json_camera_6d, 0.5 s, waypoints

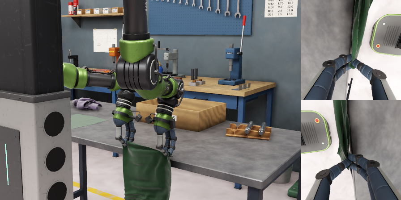R 62 189 1390, 12 93 34, 58 -34 74, 0, tips 0 -9 145, 12 2 147, -12 2 146. L -93 168 1504, 12 93 34, -58 34 -74, 0, tips 0 9 145, 12 0 146, -12 -1 146. Base. Camera 458, 0 -99 -17
{"right": {"position": [0.062, 0.189, 1.390], "rotation": [-0.803, -0.106, 0.586, 0.583, -0.341, 0.737], "gripper": 0.000, "thumb": [0.000, -0.009, 0.145], "index": [0.012, 0.002, 0.147], "middle": [-0.012, 0.002, 0.146]}, "left": {"position": [-0.093, 0.168, 1.504], "rotation": [0.805, 0.110, -0.583, -0.581, 0.342, -0.738], "gripper": 0.000, "thumb": [0.000, 0.009, 0.145], "index": [0.012, 0.000, 0.146], "middle": [-0.012, -0.001, 0.146]}, "base": [0.000, 0.000, 0.000]}

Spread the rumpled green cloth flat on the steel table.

{"right": {"position": [0.063, 0.189, 1.392], "rotation": [-0.803, -0.106, 0.586, 0.583, -0.341, 0.737], "gripper": 0.000, "thumb": [0.000, 0.010, 0.135], "index": [0.012, -0.015, 0.138], "middle": [-0.012, -0.011, 0.139]}, "left": {"position": [-0.092, 0.169, 1.506], "rotation": [0.805, 0.105, -0.584, -0.581, 0.338, -0.740], "gripper": 0.000, "thumb": [0.000, -0.011, 0.134], "index": [0.012, 0.015, 0.138], "middle": [-0.012, 0.015, 0.138]}, "base": [0.079, 0.000, 0.000]}
